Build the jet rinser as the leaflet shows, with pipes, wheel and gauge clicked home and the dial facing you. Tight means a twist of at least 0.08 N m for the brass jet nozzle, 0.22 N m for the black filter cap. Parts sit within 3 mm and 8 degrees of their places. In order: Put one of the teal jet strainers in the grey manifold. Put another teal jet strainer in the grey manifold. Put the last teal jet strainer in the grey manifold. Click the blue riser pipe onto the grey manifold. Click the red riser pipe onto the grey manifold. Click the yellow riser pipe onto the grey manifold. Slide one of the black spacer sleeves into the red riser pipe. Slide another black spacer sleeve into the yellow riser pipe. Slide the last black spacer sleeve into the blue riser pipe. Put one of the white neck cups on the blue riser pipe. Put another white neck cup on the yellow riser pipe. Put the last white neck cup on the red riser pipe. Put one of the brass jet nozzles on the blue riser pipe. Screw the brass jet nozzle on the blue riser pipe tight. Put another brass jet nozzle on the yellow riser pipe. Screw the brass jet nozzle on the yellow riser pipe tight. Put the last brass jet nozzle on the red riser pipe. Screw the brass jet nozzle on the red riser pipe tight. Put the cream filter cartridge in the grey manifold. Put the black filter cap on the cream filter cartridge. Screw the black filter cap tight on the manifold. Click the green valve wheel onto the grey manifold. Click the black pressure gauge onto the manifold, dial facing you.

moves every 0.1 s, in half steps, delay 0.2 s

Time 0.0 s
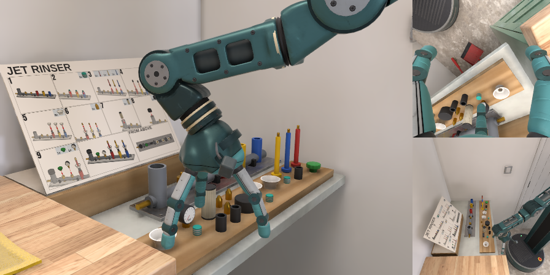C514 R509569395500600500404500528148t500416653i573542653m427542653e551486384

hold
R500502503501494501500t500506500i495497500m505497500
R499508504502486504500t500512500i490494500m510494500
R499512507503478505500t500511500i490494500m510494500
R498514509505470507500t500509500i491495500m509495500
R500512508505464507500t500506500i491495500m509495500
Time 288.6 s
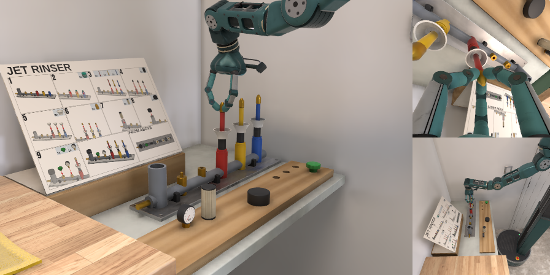C514 R517545522485598485430479431009t500488650i510506650m488507651e558479470

R502496499500610500500t500519489i475486482m528484479
R500496500500610500500t500521487i473485478m531482475
R500496500500610500500t500524485i470483475m535480470
R500498500498604501500i469483474m534480470
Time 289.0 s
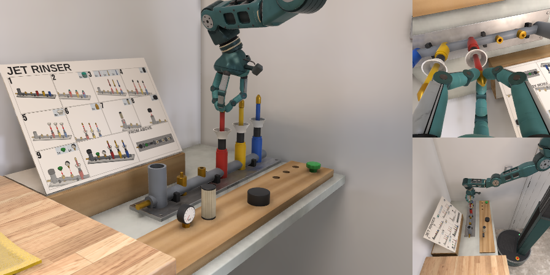C514 R517545521480598500402480498009t500488650i510506650m487508652e555471474

R499496498500568503500t500522486i469483474m532481472
R500496503500530503500t500520488i470484477m531482474
R501496504t500518489i472485478m531482475
Rt500517490i474487480
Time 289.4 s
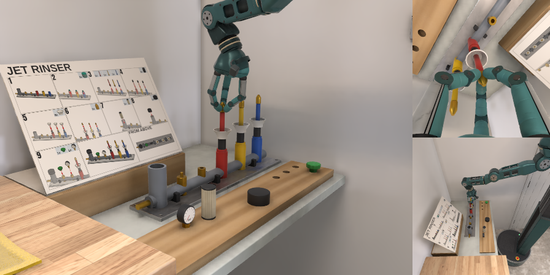C514 R517545521483598511416480551008t500491649i510506650m486508652e554465477

Rt500516490i475487481m531483476
Rt500512493i480490487m524486484
R502496506501500502500t500504498i493496496m509495496
Rt500499500i500500499m499500500e497488505
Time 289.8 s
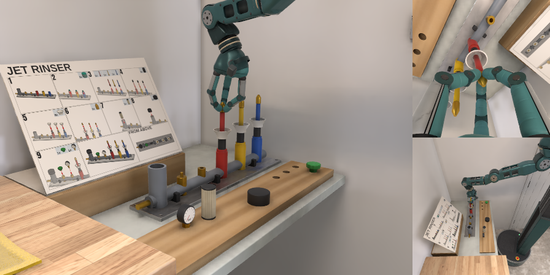C514 R517545521483598511417480552008t500490649i510506650m486508652e555466477

Rt500499500i501500500
R501498507501500502500t500498499i501500499m499501499
R500500506501498502500t500498500i500500499m499501500
R498500504501490502500t500494501i503502499m496502500
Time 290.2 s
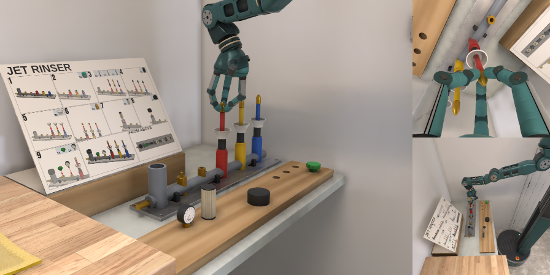C514 R518545521483598511417480552013t500489650i513507652m484509653e554464477

R498500504500458503500t500493502i504502500m497502500e502526493
R500500503498424501500t500493502i505503500
R501502504500402500500t500495501i504502501
R500500503500396500500t500497501i502501501
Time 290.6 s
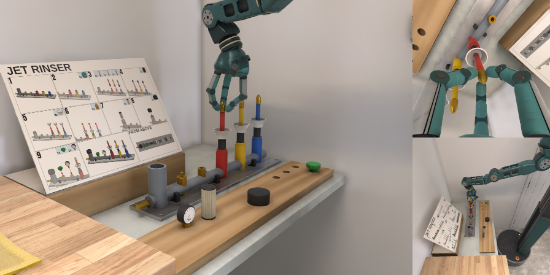C514 R518545522480598507409479535022t500482651i517510651m481511652e555468476

R500502503500394500500
R498500501500392500500
R498500501502392499500
R497500503501394502500
